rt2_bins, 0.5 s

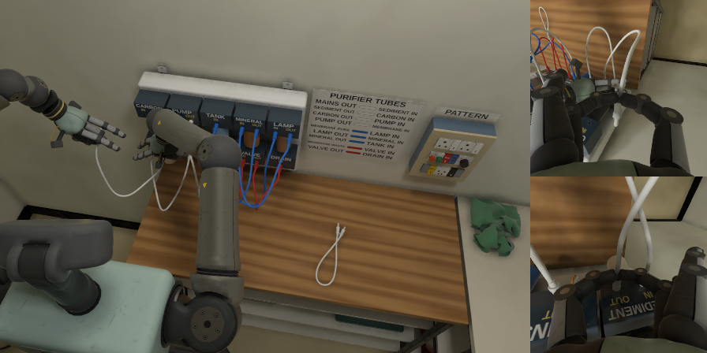R 637 96 218, 16 24 -96, -14 97 22, 0, tips 0 -12 129, 23 95 136, 0 7 131, -23 89 139. L 533 231 392, 9 -43 -90, 8 90 -42, 0, tips 0 11 129, 23 -78 145, 0 -7 132, -23 -79 145. Base. Camera -130 -362 1329, 56 8 -83, 16 -99 2

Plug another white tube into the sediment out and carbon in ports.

0 110 129 122 128 128 128 255 128 130 127 128 124 130 128 125 125 128 126 129 130 128 127 128 128 128 255 128 128 128 128 128 128 128 128 128 128 128 128 129 128 128
